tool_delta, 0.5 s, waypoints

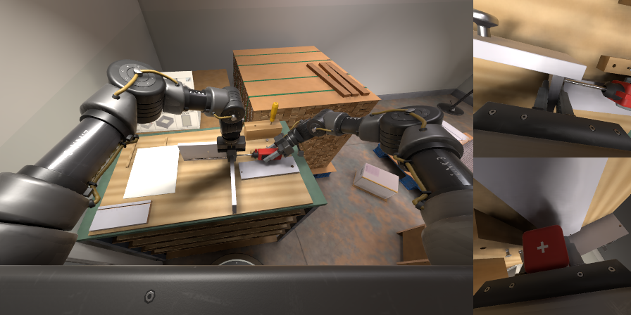R 135 576 457, -76 62 -20, 5 -24 -97, 42. L -22 560 431, 0 100 1, 100 0 6, 15. Base. Head 0 52. Camera 1514, 0 79 61, 100 0 0

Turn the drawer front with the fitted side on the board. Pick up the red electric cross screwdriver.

R494501508500500500490 L500508500498499501485 B500500500
